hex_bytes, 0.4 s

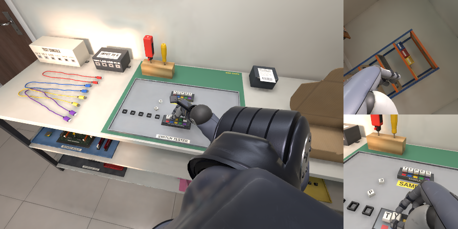R 8 577 475, -53 84 13, 24 0 97, 4, tips 16 32 124, 16 58 125, 7 44 68, -10 41 60, -22 40 54. L -600 83 15, -61 -13 78, 79 3 62, 96, tips 15 12 123, 21 -106 124, 4 -106 125, -13 -107 122, -28 -104 102. Base. Head -52 50. Camera 1479, 0 77 64, 100 0 0

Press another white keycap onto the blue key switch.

7E481080D800800800FFF800800800800800800800800800800800800800800800800800800800800800000800800800800800800800800800800800800800800800800800800800800
